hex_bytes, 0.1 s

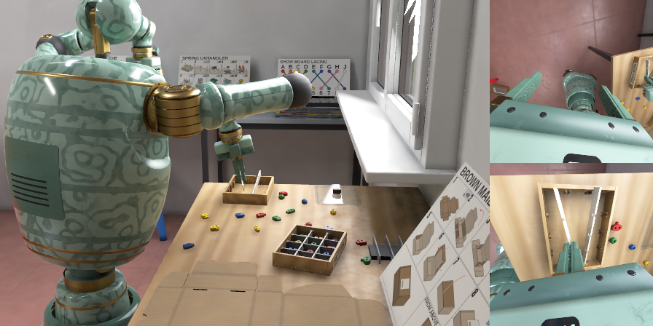R -16 515 1553, 21 98 1, 98 -21 6, 2. L -330 291 1756, 0 100 0, 85 0 -53, 110. Base. Camera 574, 0 29 96, 100 1 0

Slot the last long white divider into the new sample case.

7FD80681C800800800FFA800800800800800800000800800800
